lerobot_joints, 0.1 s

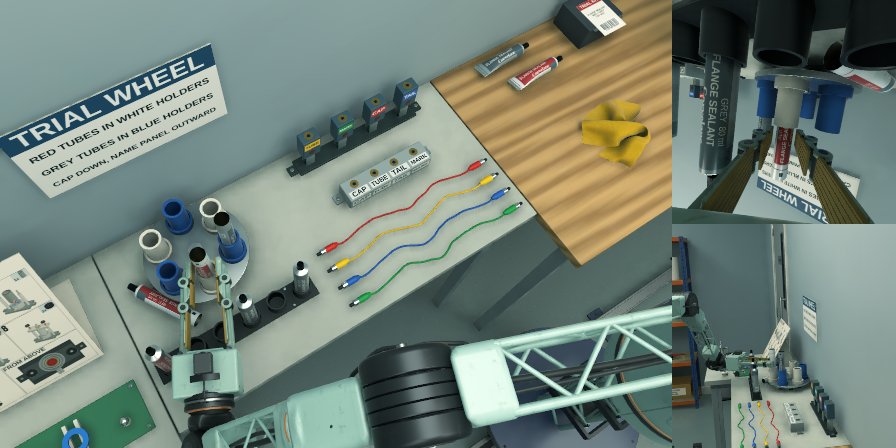R joints -69 85 60 93 -93 145, 679 751 1017, 91 -42 0, 43 91 -1, 44. Torso joints 333. Base. Camera 263 751 2099, 31 -24 -92, -53 -85 4
{"j1.pos": -69.0, "j2.pos": 84.7, "j3.pos": 60.3, "j4.pos": 93.3, "j5.pos": -92.6, "j6.pos": 144.8, "grip.pos": 25, "t1.pos": 332.5, "forward.pos": 0.0, "left.pos": 0.0, "turn_left.pos": 0.0}

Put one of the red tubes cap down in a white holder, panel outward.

{"j1.pos": -69.0, "j2.pos": 84.7, "j3.pos": 60.2, "j4.pos": 93.3, "j5.pos": -92.6, "j6.pos": 144.7, "grip.pos": 25, "t1.pos": 332.5, "forward.pos": 0.0, "left.pos": 0.0, "turn_left.pos": 0.0}
